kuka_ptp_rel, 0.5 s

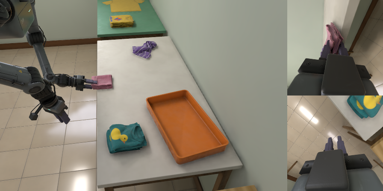R joints 36 100 -87 135 -29 -24 53, 235 -383 192, 22 12 -97, 81 -58 11, 18. L joints -9 14 -66 67 64 4 -55, 344 118 12, 97 0 -26, -26 0 -97, 30. Torso joints 567. Base. Camera 472 -1166 933, 12 77 -63, 99 -16 0

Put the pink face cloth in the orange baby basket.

L: GRIP(20.2)
